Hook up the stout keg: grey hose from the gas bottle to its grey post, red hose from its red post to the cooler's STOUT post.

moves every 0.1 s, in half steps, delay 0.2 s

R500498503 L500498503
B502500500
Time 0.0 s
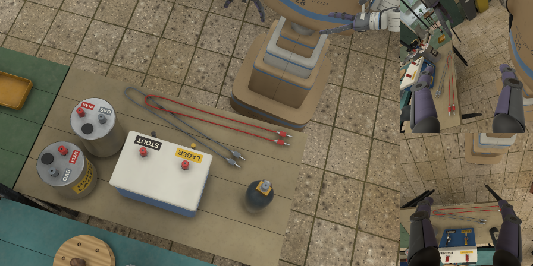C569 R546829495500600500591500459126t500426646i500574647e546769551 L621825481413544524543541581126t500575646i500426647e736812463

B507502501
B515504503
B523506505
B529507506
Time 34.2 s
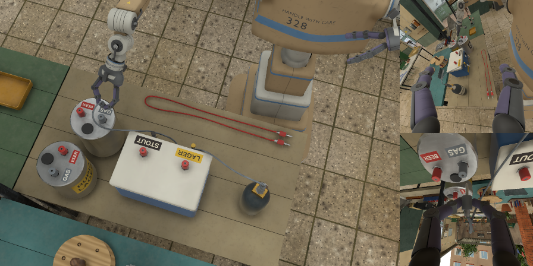C569 R419836403465575443585500447013t500486644i500516646e464784493 L615767419410543500522545586126t500575646i500426647e731757430

R497500499
hold
hold
hold
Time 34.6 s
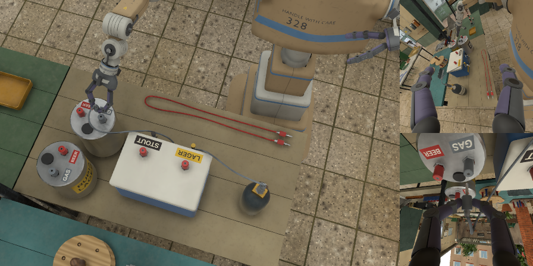C569 R415839401464574443585501447013t500486644i500516646e464784490 L615768419410543500522545586126t500575646i500426647e731757431

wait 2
R505496502
hold
R505494502
hold
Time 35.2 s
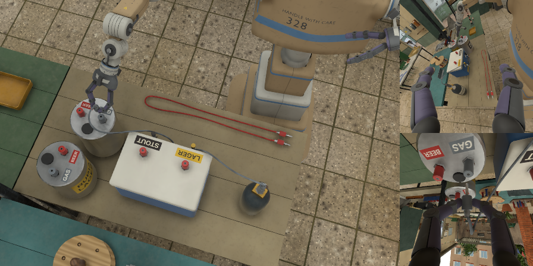C569 R415839401464574443585501447013t500486644i500516646e464784490 L615768419410543500522545587126t500575646i500426647e731757430

hold
hold
R501508502494500500500
R502520499489500500500
R503524501487500501500
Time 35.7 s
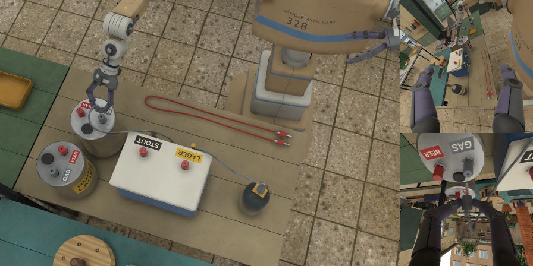C569 R415839401464574443585501447013t500486644i500516646e464784490 L615767419410543500522545587126t500575646i500426647e731757430

R503520501489500500500
R503516503
R503514503
R503512501
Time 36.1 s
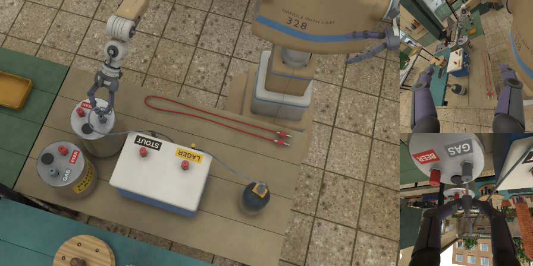C569 R415844401464569438585497447013t500486644i500516646e464785494 L615767420410543500522545586126t500575646i500426647e731757430

R503510501
R503508501t500535478i500447453
R503504503
R503500503
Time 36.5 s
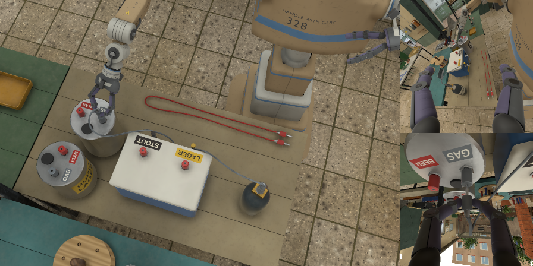C569 R415847401464569437585496447013t500486644i500516646e464786493 L615768419410543500522545587126t500575646i500426647e731757430

hold
R503496501
hold
R503498501
R503512503
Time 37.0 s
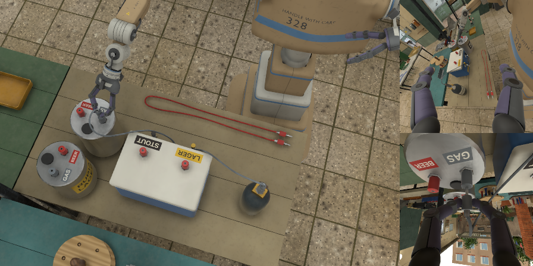C569 R415848401464569437585496447013t500486645i500516646e464786493 L615767420410543500522545586126t500575646i500426647e731757430

R504526505
R502532506
R501530504
R502536506
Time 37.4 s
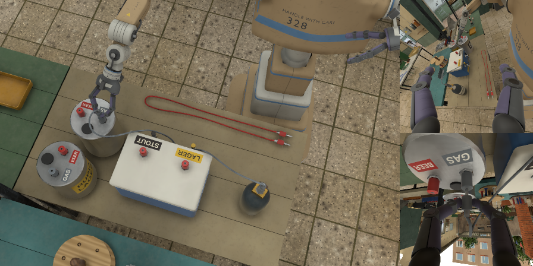C569 R415850401464569437585496447013t500486645i500515646e464787493 L615767420410543500522545586126t500575646i500426647e731757430

R503544507t500536475i500448456
R500536506
R502522506
R502510506
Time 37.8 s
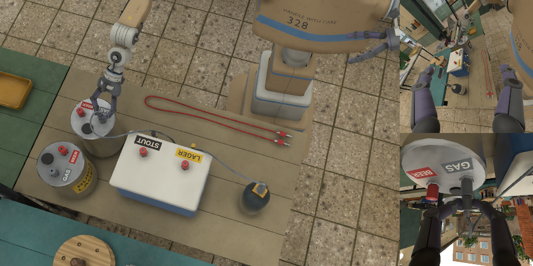C569 R415854401463568436585496447013t500486644i500516646e464788492 L615768419410543500522545586126t500575646i500426647e731757430

R503498503
R503496503
R503496503
hold
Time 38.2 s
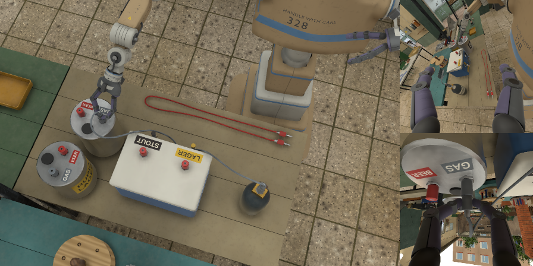C569 R415854401464569437585496447013t500486644i500516646e464788492 L615768419410543500522545587126t500575646i500426647e731757430

hold
R503494503
R503490503
hold
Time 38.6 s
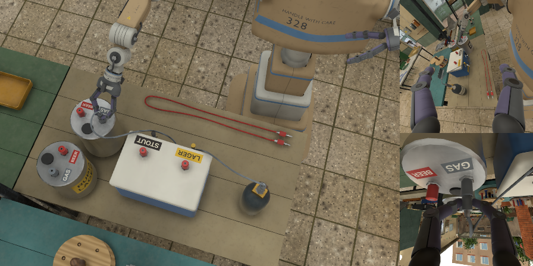C569 R415854401464569437585496447013t500486644i500516646e464788493 L615767419410543500522545587126t500575646i500426647e731757430

hold
hold
Rt500520490i500468483
Rt500501500i500499500
Rt500498500i500502500
